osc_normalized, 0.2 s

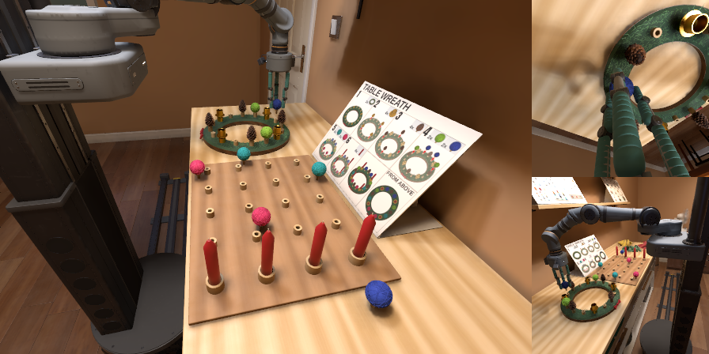R 606 355 114, 0 0 -100, -13 -99 0, 43. Base. Camera 309 -669 457, 20 80 -56, 97 -23 3

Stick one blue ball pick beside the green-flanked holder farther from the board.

[-0.004, 0.003, -0.115, 0.000, 0.000, 0.000, 0.39, 0.000, 0.000, 0.000]
